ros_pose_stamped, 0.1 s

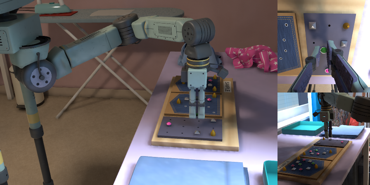R 749 -31 75, 0 0 -100, -3 -100 0, 14. Camera 761 -970 556, -18 90 -40, 98 17 -6
pose: {position: {x: 0.7489, y: -0.0311, z: 0.0747}, orientation: {x: -1.000, y: 0.016, z: 0.000, w: 0.000}}
gripper: {position: 0.0135}

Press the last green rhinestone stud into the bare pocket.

pose: {position: {x: 0.7371, y: 0.0051, z: 0.0797}, orientation: {x: -1.000, y: 0.016, z: 0.001, w: 0.001}}
gripper: {position: 0.0000}
